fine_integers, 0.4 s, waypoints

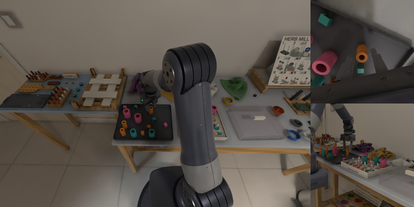R 498 179 859, 0 0 -100, 63 -78 0, 40. Base. Head 0 50. Camera 18 154 1472, 64 0 -77, 0 -100 0
49798,17897,85908,-29627,-10448,-59,4033,0,0,0,-7,8765

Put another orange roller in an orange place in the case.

49813,17935,84526,-29629,-10446,-73,1933,-4,-19,3,-5,8767
